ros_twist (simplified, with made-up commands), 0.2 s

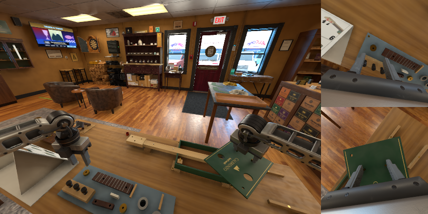R 534 -298 112, 29 -32 -90, -74 -67 0, 64. L 371 407 102, 0 -1 -100, 13 -99 0, 50. Base. Camera 130 16 515, 88 16 -44, 18 -98 0

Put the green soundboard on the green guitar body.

right_twist: {linear: {x: 0.014, y: 0.171, z: -0.002}, angular: {x: -0.02, y: -0.01, z: -0.95}}
right_gripper: {position: 0.054}
left_twist: {linear: {x: 0.000, y: 0.000, z: 0.000}, angular: {x: 0.00, y: 0.00, z: 0.00}}
left_gripper: {position: 0.050}
cmd_vel: {linear: {x: 0.000, y: 0.000}, angular: {z: 0.00}}
